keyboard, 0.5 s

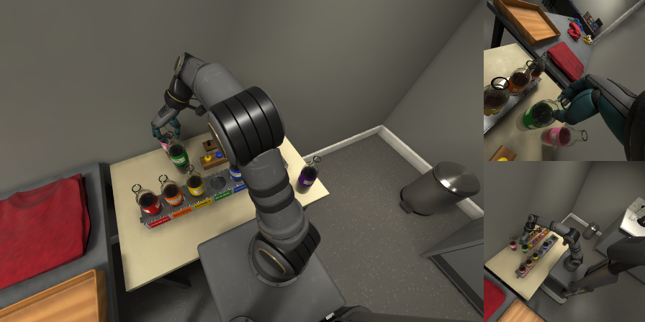R -217 482 414, -1 100 0, -90 0 -43, 18, tips 12 23 104, 18 54 105, 3 53 106. Base. Camera 733, 0 83 56, 100 0 0

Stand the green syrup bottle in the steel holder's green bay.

> d87 s26 x15
